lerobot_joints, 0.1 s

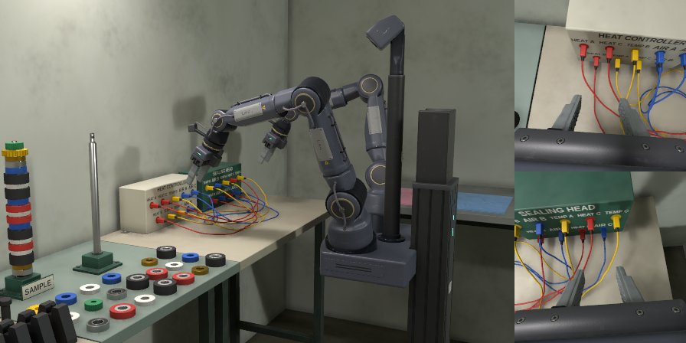R joints -8 14 1 96 -32 45 22, 543 -223 184, 50 0 -86, 0 -100 0, 45. L joints 6 12 8 94 -27 45 9, 546 285 184, 51 0 -86, -1 -100 0, 54. Torso joints 378. Base. Camera -506 1948 526, 44 -88 -16, -90 -45 0
{"right_j1.pos": -8.5, "right_j2.pos": 13.7, "right_j3.pos": 0.7, "right_j4.pos": 96.4, "right_j5.pos": -32.2, "right_j6.pos": 45.5, "right_j7.pos": 21.7, "right_grip.pos": 41, "left_j1.pos": 6.3, "left_j2.pos": 12.3, "left_j3.pos": 7.5, "left_j4.pos": 94.2, "left_j5.pos": -27.5, "left_j6.pos": 45.0, "left_j7.pos": 9.3, "left_grip.pos": 49, "t1.pos": 378.4, "forward.pos": 0.0, "left.pos": 0.0, "turn_left.pos": 0.0}

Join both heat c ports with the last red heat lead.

{"right_j1.pos": -8.7, "right_j2.pos": 7.5, "right_j3.pos": 1.2, "right_j4.pos": 100.1, "right_j5.pos": -30.9, "right_j6.pos": 48.4, "right_j7.pos": 20.5, "right_grip.pos": 71, "left_j1.pos": 7.4, "left_j2.pos": 6.3, "left_j3.pos": 7.8, "left_j4.pos": 97.4, "left_j5.pos": -24.7, "left_j6.pos": 47.6, "left_j7.pos": 6.3, "left_grip.pos": 74, "t1.pos": 378.4, "forward.pos": 0.0, "left.pos": 0.0, "turn_left.pos": 0.0}
